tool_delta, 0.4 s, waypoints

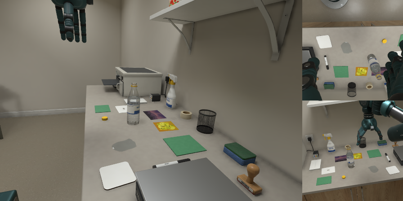R -257 -31 564, 0 100 0, -34 0 94, 125, tips 0 -72 145, 35 84 142, 12 71 146, -12 71 146, -35 71 146. Camera 368, 2 29 96, 100 -6 0

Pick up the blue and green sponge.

R500500500500500500494t500502500i500506497m500496500r500496500l500496500
